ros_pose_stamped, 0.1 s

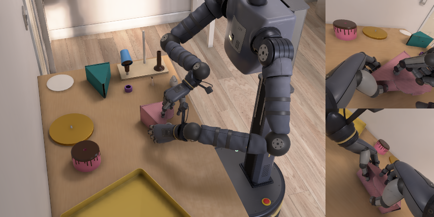R 427 92 938, 24 5 -97, 95 19 24, 40, tips 15 9 124, 15 85 125, 6 43 74, -10 40 66, -22 39 59. L 484 120 900, -11 -75 -65, -99 15 0, 36, tips 15 -18 124, 21 -71 125, 4 -67 126, -13 -60 121, -28 -65 109. Base. Camera 840 1375 2167, -21 -72 -66, -96 28 0
right_pose: {position: {x: 0.4266, y: 0.0919, z: 0.9383}, orientation: {x: 0.629, y: 0.768, z: 0.095, w: 0.076}}
right_gripper: {position: 0.0404}
right_thumb: {thumb_x: 0.0150, thumb_y: 0.0086, thumb_z: 0.1243}
right_index: {index_x: 0.0149, index_y: 0.0846, index_z: 0.1253}
right_middle: {middle_x: 0.0064, middle_y: 0.0434, middle_z: 0.0741}
right_ring: {ring_x: -0.0102, ring_y: 0.0402, ring_z: 0.0658}
right_little: {little_x: -0.0216, little_y: 0.0394, little_z: 0.0592}
left_pose: {position: {x: 0.4841, y: 0.1205, z: 0.8996}, orientation: {x: 0.593, y: -0.688, z: 0.273, w: 0.318}}
left_gripper: {position: 0.0356}
left_thumb: {thumb_x: 0.0146, thumb_y: -0.0181, thumb_z: 0.1245}
left_index: {index_x: 0.0210, index_y: -0.0705, index_z: 0.1253}
left_middle: {middle_x: 0.0041, middle_y: -0.0669, middle_z: 0.1255}
left_ring: {ring_x: -0.0128, ring_y: -0.0605, ring_z: 0.1207}
left_little: {little_x: -0.0277, little_y: -0.0647, little_z: 0.1091}
base: {forward: 0.0000, left: 0.0000, turn_left: 0.000}

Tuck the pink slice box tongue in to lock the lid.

right_pose: {position: {x: 0.4269, y: 0.0922, z: 0.9384}, orientation: {x: 0.631, y: 0.768, z: 0.085, w: 0.070}}
right_gripper: {position: 0.0376}
right_thumb: {thumb_x: 0.0150, thumb_y: 0.0111, thumb_z: 0.1243}
right_index: {index_x: 0.0151, index_y: 0.0805, index_z: 0.1254}
right_middle: {middle_x: 0.0064, middle_y: 0.0434, middle_z: 0.0748}
right_ring: {ring_x: -0.0103, ring_y: 0.0406, ring_z: 0.0651}
right_little: {little_x: -0.0209, little_y: 0.0395, little_z: 0.0597}
left_pose: {position: {x: 0.4843, y: 0.1205, z: 0.8993}, orientation: {x: 0.592, y: -0.688, z: 0.273, w: 0.318}}
left_gripper: {position: 0.0211}
left_thumb: {thumb_x: 0.0142, thumb_y: -0.0373, thumb_z: 0.1205}
left_index: {index_x: 0.0207, index_y: -0.0565, index_z: 0.1221}
left_middle: {middle_x: 0.0038, middle_y: -0.0617, middle_z: 0.1234}
left_ring: {ring_x: -0.0127, ring_y: -0.0602, ring_z: 0.1207}
left_little: {little_x: -0.0275, little_y: -0.0654, little_z: 0.1091}
